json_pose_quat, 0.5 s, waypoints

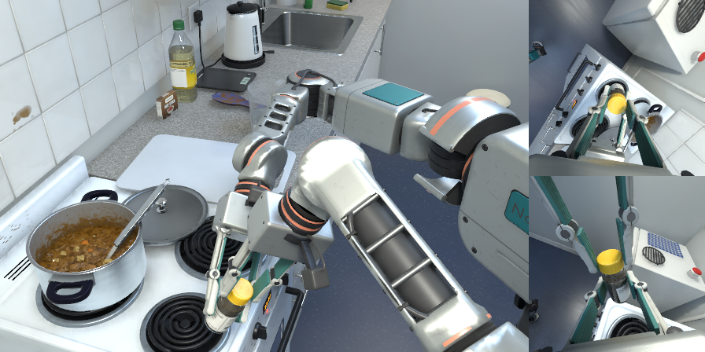R 571 -216 176, 54 65 -53, 83 -35 43, 41. L 551 -194 234, 33 -32 -89, 87 -28 42, 37. Camera 756 296 807, -36 -74 -57, -90 44 0
{"right": {"position": [0.571, -0.216, 0.176], "rotation": [0.084, -0.668, -0.565, -0.476], "gripper": 0.041}, "left": {"position": [0.551, -0.194, 0.234], "rotation": [0.230, 0.798, 0.555, 0.045], "gripper": 0.037}}

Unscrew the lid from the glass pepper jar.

{"right": {"position": [0.571, -0.217, 0.176], "rotation": [0.083, -0.667, -0.565, -0.478], "gripper": 0.032}, "left": {"position": [0.551, -0.193, 0.235], "rotation": [0.234, 0.715, 0.658, 0.013], "gripper": 0.000}}
